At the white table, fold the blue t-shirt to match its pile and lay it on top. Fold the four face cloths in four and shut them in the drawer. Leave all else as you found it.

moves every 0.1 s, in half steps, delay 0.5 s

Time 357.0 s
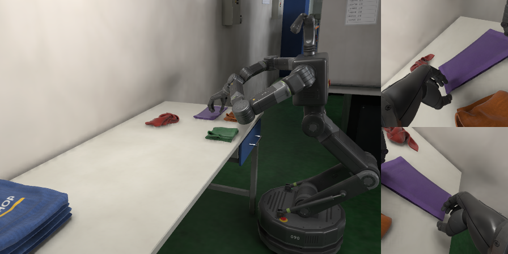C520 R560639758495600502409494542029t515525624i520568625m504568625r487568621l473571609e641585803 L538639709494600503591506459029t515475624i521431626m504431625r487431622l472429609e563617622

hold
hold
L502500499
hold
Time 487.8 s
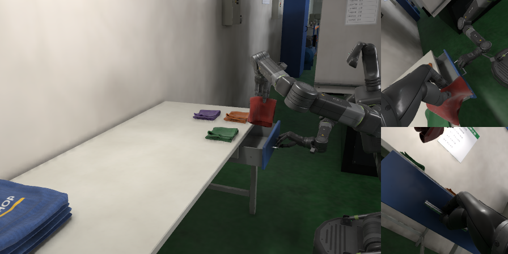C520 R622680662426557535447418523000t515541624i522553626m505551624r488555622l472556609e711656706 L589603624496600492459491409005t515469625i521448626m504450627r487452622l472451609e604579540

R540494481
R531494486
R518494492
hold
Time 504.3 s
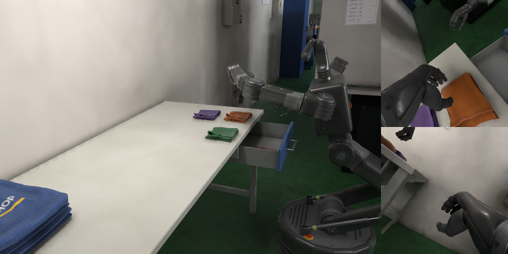C520 R654670782435571527436429529034t515522624i521572626m504572625r488571622l473574609e739586761 L572633718493598483461482410045t515483624i521423625m504423625r487423622l472422609e576591630

L502534499
L501526497e499510503
L501518497e501504502
L501508497
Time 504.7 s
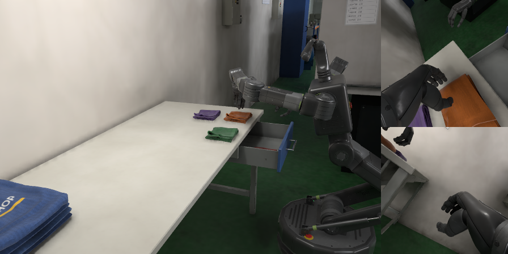C520 R654670782435571527436429529034t515522624i521572626m504572625r488571622l473574609e739586761 L575640720492598481462480410045t515483624i521423625m504423625r487423622l472422609e576594632

hold
hold
hold
hold
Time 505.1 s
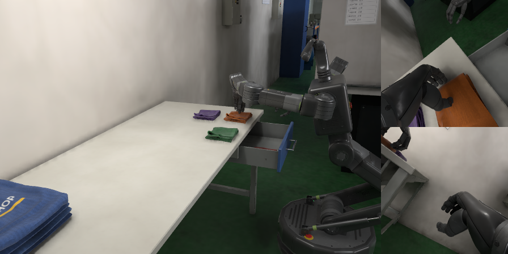C520 R654670782435571527436429529034t515522624i521572626m504572625r488571622l473574609e739586761 L575647720493598481463480410045t515483624i521423625m504423625r487423622l472422609e576597632

L500500496
L500504496
L500508496
L500506496
L500504496
L500502496
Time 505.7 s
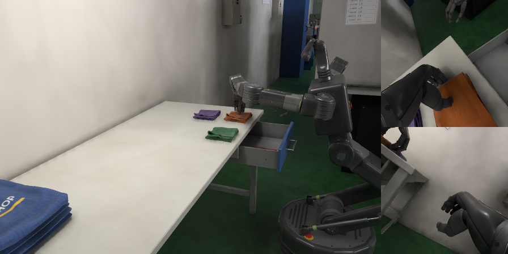C520 R654670782435571527436429529034t515522624i521572626m504572625r488571622l473574609e739586761 L575648720492598481463480409045t515483624i521423625m504423625r487423622l472422609e576598631

hold
L501504497
hold
hold
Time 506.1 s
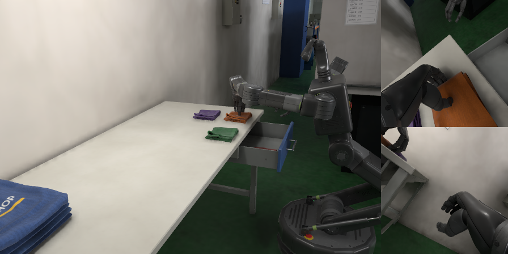C520 R654670782435571527436429529034t515522624i521572626m504572625r488571622l473574609e739586761 L575650720492598481463480409044t515483624i521423625m504423625r487423622l472422609e575598631

hold
L499504494498500501500t500496500i500505500m500504500r500505500l500505500
L499502492496500502500
L498502490495500502500t500496500m500504500r500505500l500505500
L499502492495500502500t500496500i500505500m500504500r500505500l500505500
L499502492495500502500t500496500i500505500m500504500r500505500l500505500
L498500490495502502500m500504500r500505500l500505500
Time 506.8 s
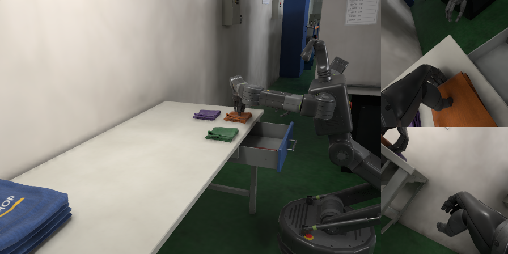C520 R654670782435571527436429529034t515522624i521572626m504572625r488571622l473574609e739587761 L575650720493598481463480409043t515482624i521424625m504424625r487424622l472423609e575599631

L498500490495500502500t500496500i500505500m500504500r500505500l500505500
L499500492495500502500t500496500i500505500m500504500r500505500l500505500
L499500492495500502500t500496500i500505500m500504500r500506500l500505500
L499500492t500495500i500505500m500504500r500506500l501505500
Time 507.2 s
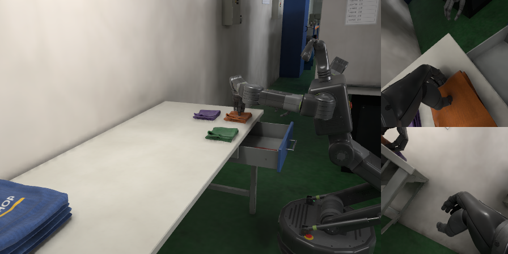C520 R654670782435571527436429529034t515522624i521572626m504572625r488571622l473574609e739587761 L575650719491597479463477410034t515478624i521430625m504429625r487430622l472429609e576598631

L498500490496500502500t500495500i500506500m500504500r500506500l501505500
L498500490495500502500t500495500i500506500m500505500r500506500l500505500
L499500492t500494500i500507499m500505500r500506500l500505500
L499500492496500502500t500494500i500508499m500505500r500506500l500505500
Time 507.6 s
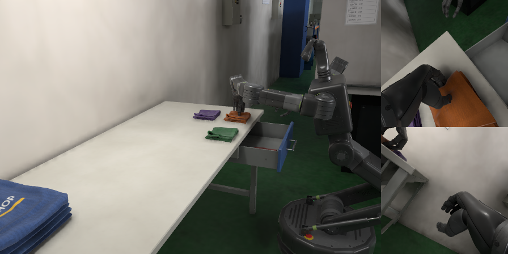C520 R654670782435571527436429529034t515522624i521572626m504572625r488571622l473574609e739587761 L574650718490596475463473411026t515475624i521435626m504434625r488436622l472435609e576597632

L498502490495500502500t501497499i500508499m500505500r500506499l500505500
L498500490495500502500t501498499i500509499m500506500r500507499l500505500
L499500492i499504499m500506500r500506499l500505500
Lm500506499l500504500
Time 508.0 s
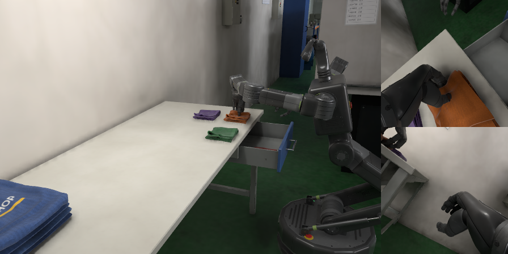C520 R654670782435571527436429529034t515522624i521572626m504572625r488571622l473574609e739586761 L574650716489595472463470412018t514472625i521439626m504438625r487443622l472441609e576597632

L500502496m500507499
Lm500507499
Li500502499m500507499
L498502496t503479495i500511496m501505497
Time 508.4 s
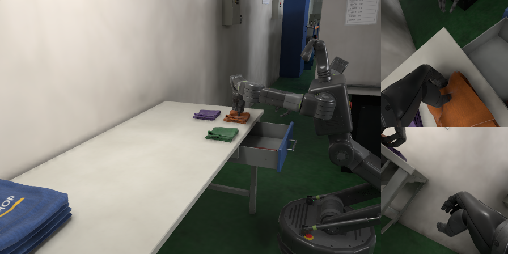C520 R654670782435571527436429529034t515522624i521572626m504572625r488571622l473574609e739586761 L573650715487594469464466413015t514474625i522444627m504444626r487450622l472447609e577596633

Lt505463487i499519492m501509494
Lt507452478i498525488m502512492
L501500497
Li498523489
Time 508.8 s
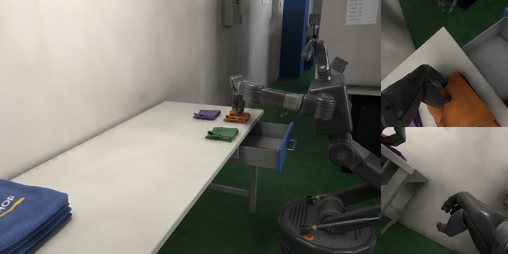C520 R654670782435571527436429529034t515522624i521572626m504572625r488571622l473574609e739586761 L573650715487594469464466413014t514475625i521444626m503448627r487453621l472451609e577596633

Lt507456478i497525489m504514493
L501494497i498525488m504515493
L500486496t508455478i498526488
L499476492502500499500t508455477i497526487m504516492
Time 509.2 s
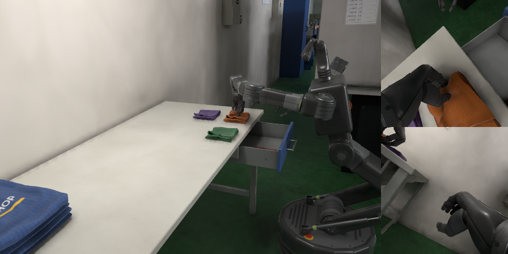C520 R654670781435571527436429529034t515522624i521572626m504572625r488571622l473574609e739587761 L573650714487594469464466413007t513470624i521447625m502448626r487452622l472451609e577596633

L500464489504502500500
L499456487506502499500t508455477i497527487m502517491
L499452487
L497454488504500498500
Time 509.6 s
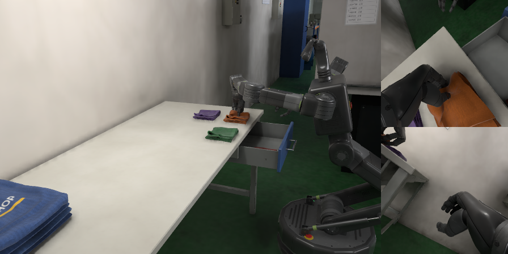C520 R654670782435571527436429529034t515522624i521572626m504572625r488571622l473574609e739587761 L573650715487594469464466413006t513469624i521447626m502448627r487452622l472451609e577596633

L500454489504502498500
L500458489504502498500
L500466489e502482495
L499478492502500499500e502486495
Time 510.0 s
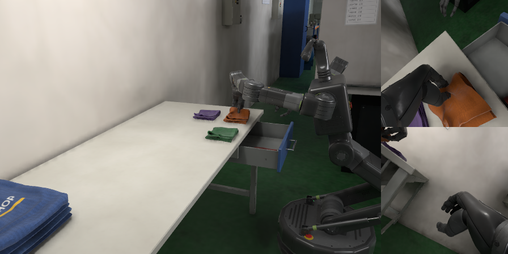C520 R654670782435571527436429529034t515522624i521572626m504572625r488571622l473574609e739586761 L572643713487595472463469412006t514469625i522448626m504448627r487452622l472451609e576594630

hold
hold
hold
hold
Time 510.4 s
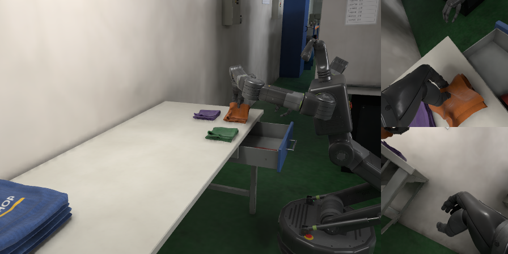C520 R654670782435571527436429529034t515522624i521572626m504572625r488571622l473574609e739586761 L572634711488596474462471412006t514469625i522449626m505448627r487452622l472451609e575590628

L500482496
L501464493500502500500
L501444488498502501500
L503434481496502500500
L507432471496502500500
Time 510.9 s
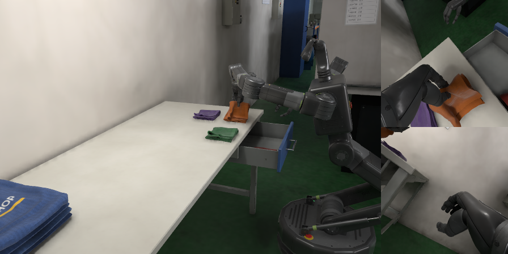C520 R654670782435571527436429529034t515522624i521572626m504572625r488571622l473574609e739587761 L572633711488596474462472412006t514469625i522449626m505448627r487452622l472451609e575588627

L511440460495502502500e504464480
L523456448495502502500e497468464
L532468440495500502500e492474453
L539482436495500502500e490480448
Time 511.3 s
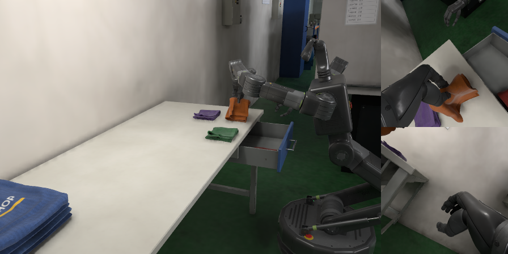C520 R654670782435571527436429529034t515522624i521572626m504572625r488571622l473574609e739586761 L572625709488596474461471413006t514469625i522449626m505448627r487452622l472451609e576586627

L542488437495500502500e492482449
L545490438495500502500
L544490437495500502500
L541498436494500501500
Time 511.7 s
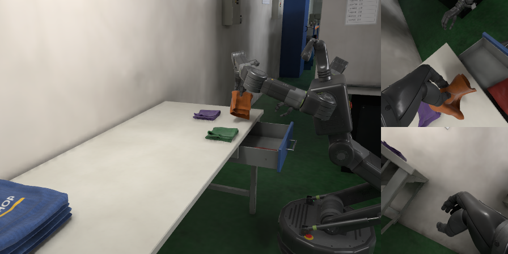C520 R654670782435571527436429529034t515522624i521572626m504572625r488571622l473574609e739586761 L575614701487595470460468414006t514469625i522449626m505449627r487452622l472451609e576579622

L541504436494500501500
L539512436494500501500e497496453
L540516438495500502500e500492456
L538522439495500502500t507453476
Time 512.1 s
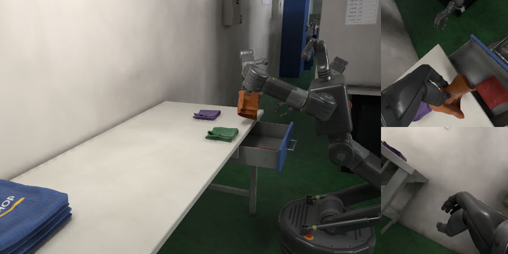C520 R654670782435571527436429529034t515522624i521572626m504572625r488571622l473574609e739586761 L583612688484593467461464415006t514470625i522449626m505449627r487452622l472451609e575575611

L537526442495500502500
L536534442494500501500
L533540446495500502500
L525552458495500502500
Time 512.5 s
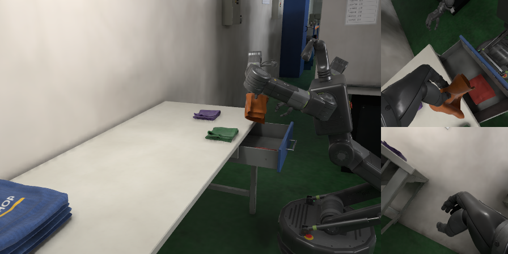C520 R654670782435571527436429529034t515522624i521572626m504572625r488571622l473574609e739587762 L592614674483591463462460417006t514470625i522449626m505449627r487452622l472451609e573574598

L517562470e493520484
L511568480496500500500e490520493
L507572486
L505572491498500501500
